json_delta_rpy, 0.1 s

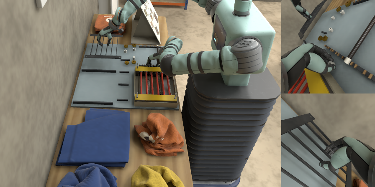R 634 -326 91, 0 0 -100, 100 -1 0, 25, tips 13 20 104, 20 58 105, 5 58 105. L 353 -198 24, 0 1 -100, -96 27 0, 7, tips 14 -29 104, 20 -48 105, 5 -50 106. Base. Camera 480 1065 927, -4 -75 -66, -100 1 5

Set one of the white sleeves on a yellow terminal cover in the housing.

{"right": {"grip": 0.13}, "left": {"position": {"x": -2.7, "y": 1.5, "z": 11.9}, "rotation": {"roll": 0.1, "pitch": 0.1, "yaw": -0.5}, "grip": 0.00}}
